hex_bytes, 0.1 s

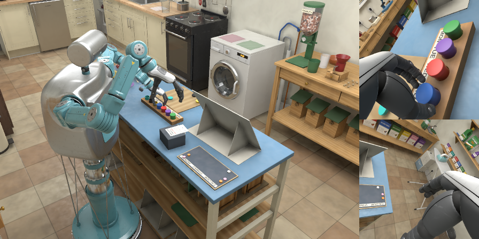R -55 602 1094, 0 100 0, 99 0 -15, 96, tips 15 -12 123, 21 106 124, 4 106 125. L -138 1032 1780, 0 100 -1, -100 0 -2, 42, tips 14 -18 124, 24 -75 125, 6 -74 125. Base. Camera 1090, 0 55 84, 100 0 0

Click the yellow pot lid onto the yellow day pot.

8008008008008008000008008008008008008008008008007F27F27A880080080083880C7F8800800800800800800800800800800
